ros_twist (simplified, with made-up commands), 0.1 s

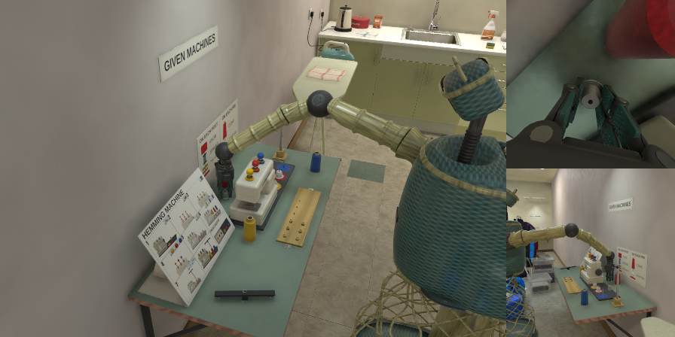R 953 -300 767, 1 1 -100, -85 -53 -1, 30. Base. Camera 384 1220 1933, 23 -81 -54, -96 -28 2

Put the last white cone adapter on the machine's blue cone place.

twist: {linear: {x: -0.009, y: -0.008, z: 0.014}, angular: {x: 0.00, y: 0.00, z: 0.00}}
gripper: {position: 0.000}
cmd_vel: {linear: {x: 0.000, y: 0.000}, angular: {z: 0.00}}
